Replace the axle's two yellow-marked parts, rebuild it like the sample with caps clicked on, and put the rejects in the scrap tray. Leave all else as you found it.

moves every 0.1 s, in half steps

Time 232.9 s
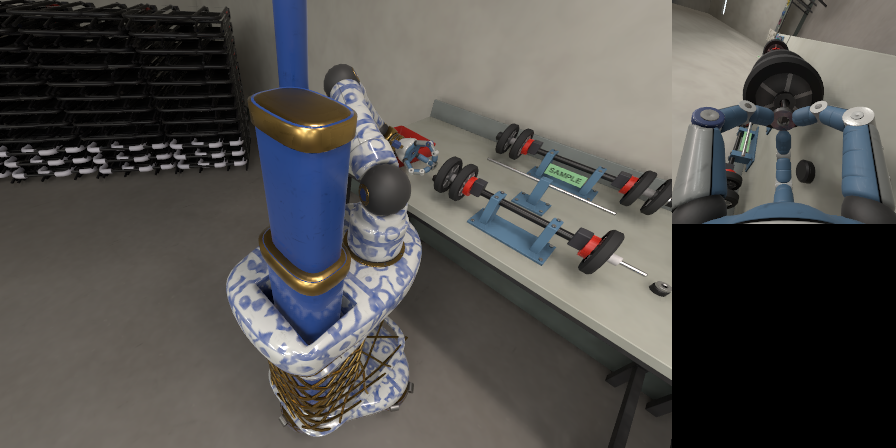C543 R586617450565508424495600506024t500479632i517509632m484509632e507558451

R507506492
Rt500502498
hold
Ri497498499
Re492504499
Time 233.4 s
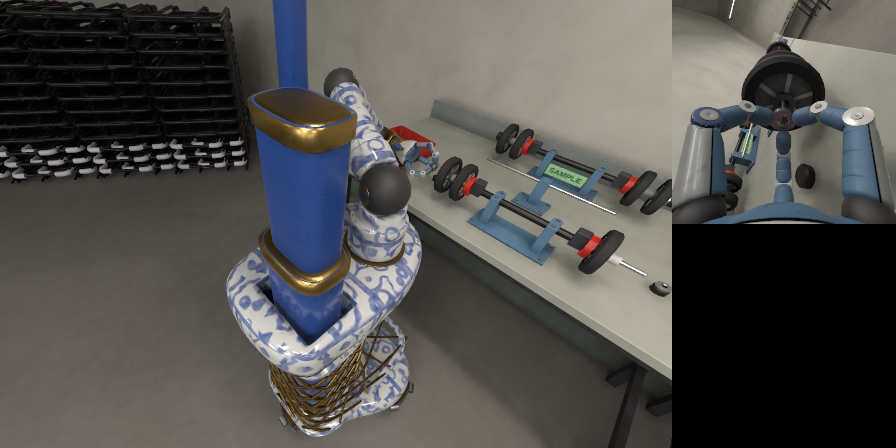C543 R587618450565506424496600504024t500479632i517509632m484509632e507560452

R502502493
R506504485
R509502486
R507500490
R507500492
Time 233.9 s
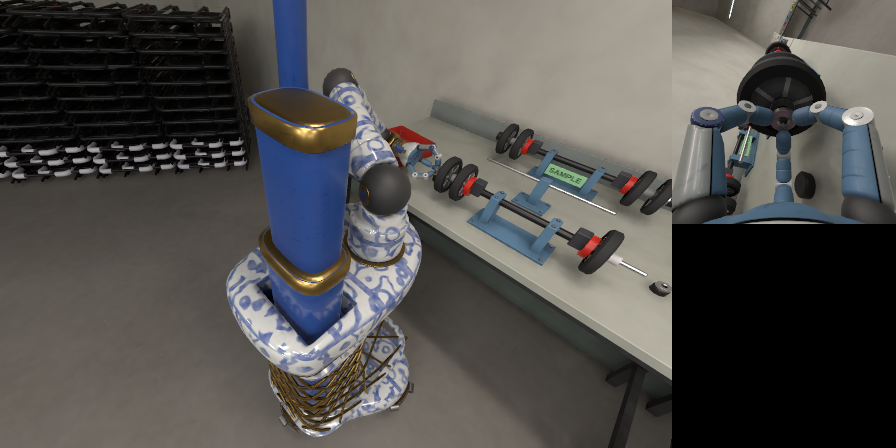C543 R589618447565506424496600504024t500479632i517509632m484509632e506560451

R507500492
R508498491
R507498492
R504500495
hold
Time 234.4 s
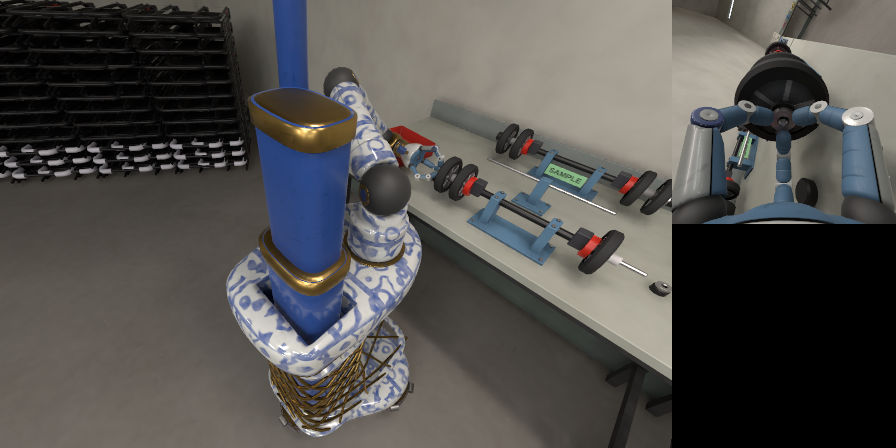C543 R590618445565506424496600504024t500479632i517509632m484509632e506560451

hold
R502498496
R505500494t500501499i498499498m502499498
R505500494t500501500i499500500m501500500
Rt500499500i501500500m499500500
Rt500498500i501501500m499501500
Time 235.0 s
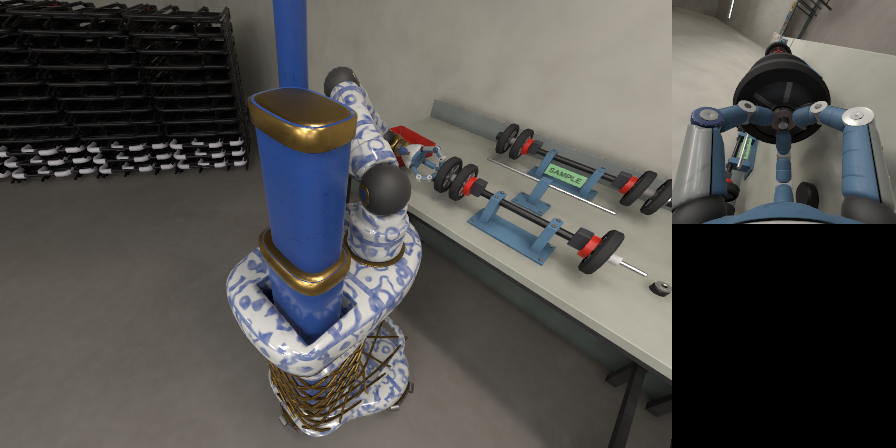C543 R591618444565506424496600504024t500479632i517509632m484509632e507559451

Rt500497500i502501500m498501500
Rt500497500i503502500m497502500
Rt500494500i506504500m494504500
Rt500496500m494504500
hold
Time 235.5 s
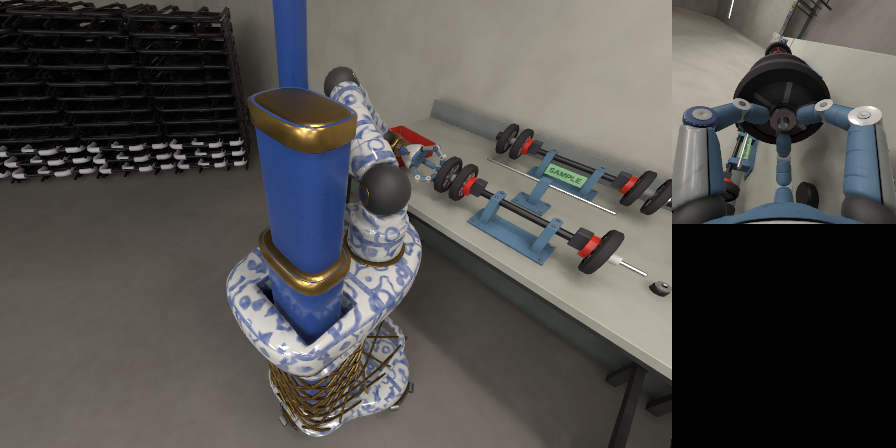C543 R591618444565506424496600504036t500473632i522512632m478512632e507559451

Rt500499501m497502501
hold
hold
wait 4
R491500512
R482498523501498502500
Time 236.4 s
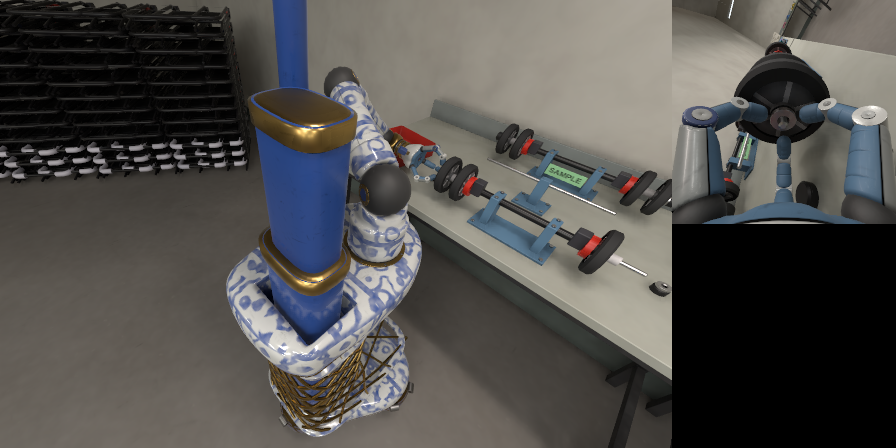C543 R590618445565506424496600504040t500472633i524514632m476514633e507559451

R481496524506498505500
R485494516512500509500
R490490513514500512500
R491486512515500514500
R492484509517500512500
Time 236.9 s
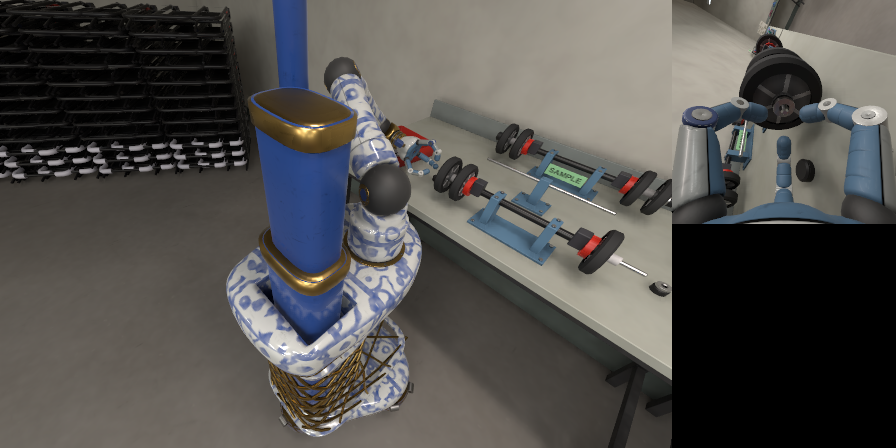C543 R587617450565517425489599513040t500472633i524514632m476514633e507552448

R493480508517500512500
R494476505515500514500
R495472504515500514500
R498466504514500512500
R500462503509502508500t500498500i502502501m498501500
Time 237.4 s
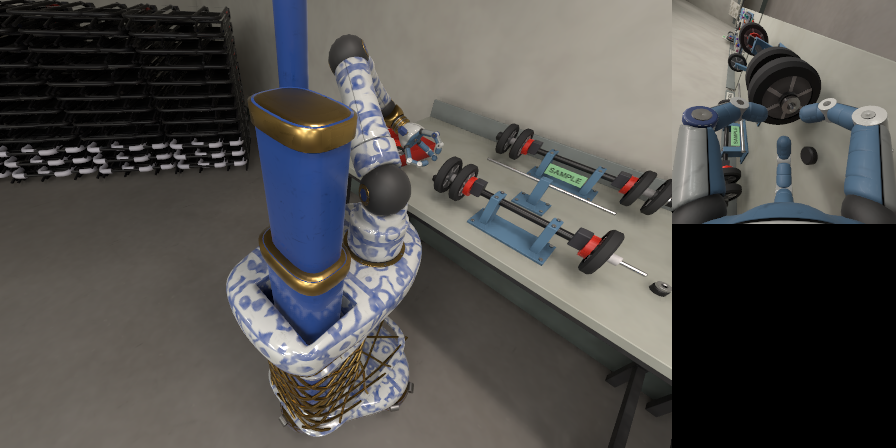C543 R585610452561537430476593528040t500472633i524514632m476514633e510539441

R500462500505502504500
R500464500i502501500
R500478500e494492492
hold
R500500500
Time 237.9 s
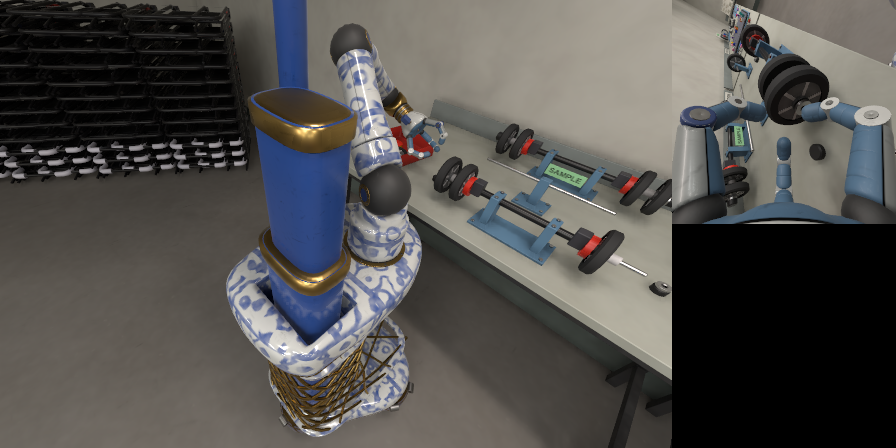C543 R585603452560540431474592531044t500470633i526515632m474515633e510535438

hold
hold
Rt500494505i506503506m495503505
Rt500480513i519511514m481511514
Rt500463515i531518515m470518515
Rt500459509i535521509m465520509
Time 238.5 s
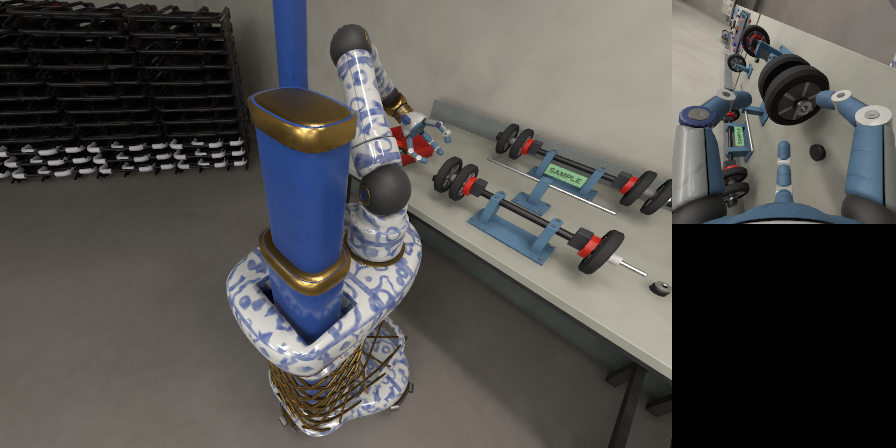C543 R585603452560540430474592530096t500444648i548528647m452528647e510535438

Rt500467501i529517501m471517501
hold
Rt500492498
hold
Rt500499500
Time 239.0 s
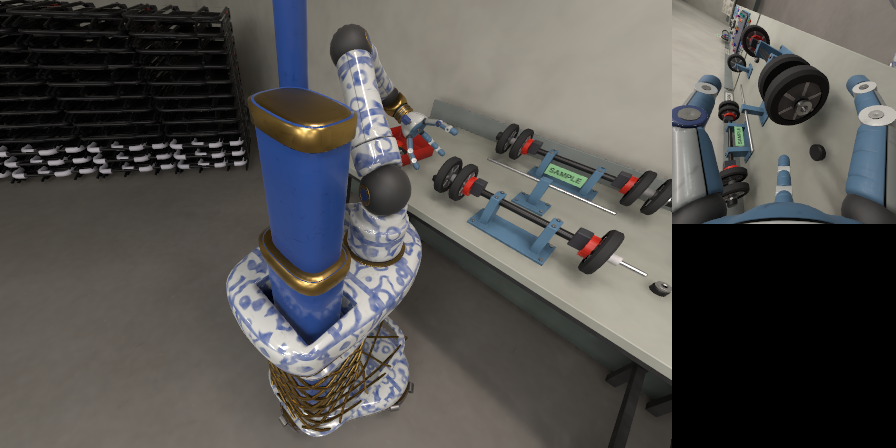C543 R585603452560540430474592530142t500418646i571541646m429541647e510535438

hold
R500498500t500506500i497498500m502499500
R501492502500498503500t500512500i492495500m507496500
R505488504502494506500t500512500i489494500m510494500
R509496506506490511500t500510500i490494500m510494500
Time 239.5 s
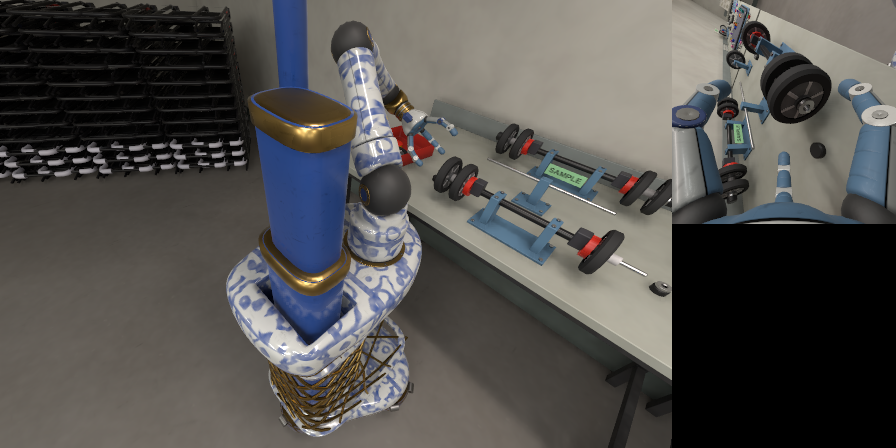C543 R585602452560541432472591530131t500428647i563536647m435537647e511533436

R509506508506488515500t500507500i490494500m509494500
R508512507506486518500t500505500i490494500m509494500
R508512504507486520500t500504500i490494500m510495500
R508512504508484521500t500505500i490494500m510495500
R508512507508484521500t500507500i490494500m510495500
